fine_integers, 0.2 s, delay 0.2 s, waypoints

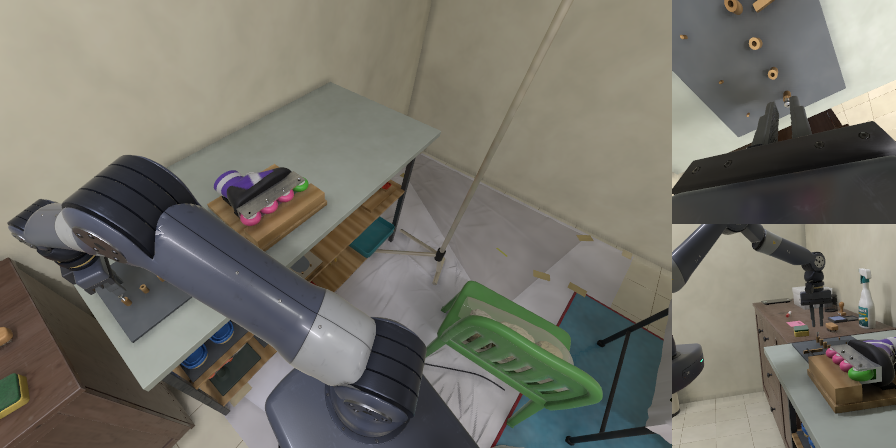R 538 369 85, 1 -1 -100, -100 -5 -1, 18. Base. Camera -5 144 720, 52 -36 -77, -55 -83 1
53828,36900,8539,22753,-21636,214,1758,0,0,0

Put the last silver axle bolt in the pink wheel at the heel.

53617,38113,7172,23281,-21162,90,1758,12,-14,-3
